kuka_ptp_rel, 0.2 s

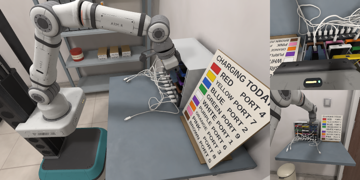R joints 8 25 76 5 59 -16, 709 -68 141, 35 3 -94, -11 99 0, 19. Torso joints 321. Camera 559 -555 508, -3 75 -66, 100 0 -5

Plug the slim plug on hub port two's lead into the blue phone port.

PTP_REL {A1 0.10, A2 -1.79, A3 1.53, A4 0.08, A5 -0.45, A6 0.37}
GRIP(25.8)
